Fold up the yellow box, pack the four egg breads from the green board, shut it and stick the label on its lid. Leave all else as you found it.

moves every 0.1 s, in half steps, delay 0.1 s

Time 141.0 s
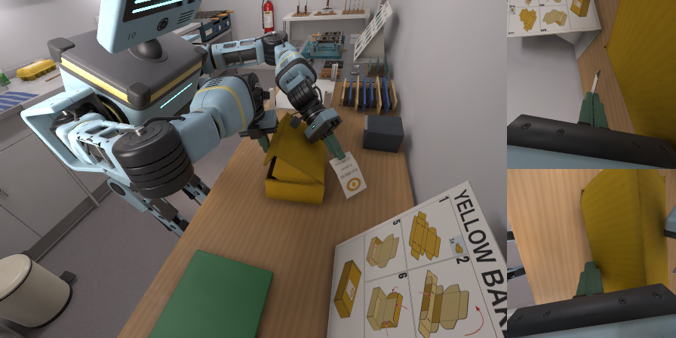C542 R504613397525596508594478476000e459556321 L554610374540556428472583549000e517564489

R533506490496500482500e501494502
R531504491495500483500
R519502494
R511502495498500496500
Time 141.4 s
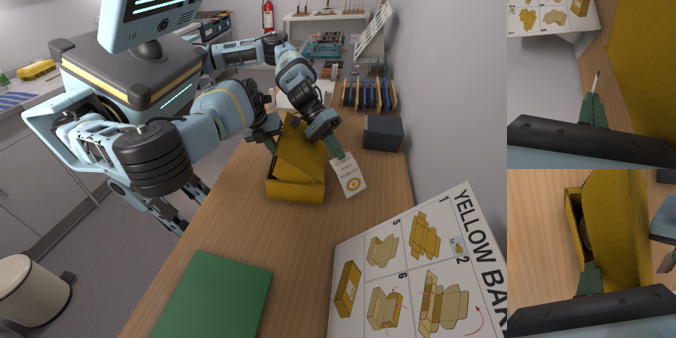C542 R510615396538593505591465477000e459556322 L554610375540557428472582549000e517564489

hold
hold
R502508499 L496506502496500495500
R503516497 L495508502491500495500
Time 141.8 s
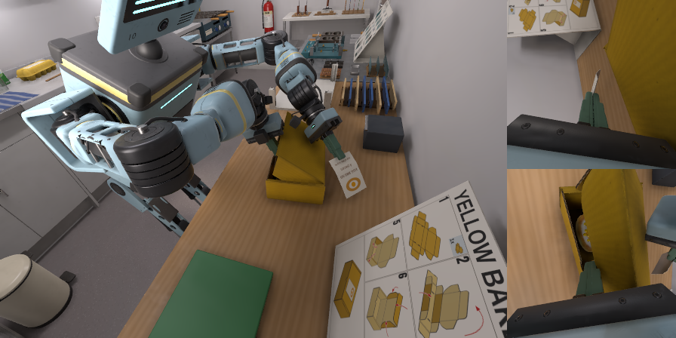C542 R511615395539592505590463478000e459556322 L554610375540557428472582549000e517564489

R501522497501500502500 L495510502491500495500
R499520498502500504500 L495510502490500493500
R497514499502500505500 L495510502489500494500
R496508500501500508500 L495510502489500494500
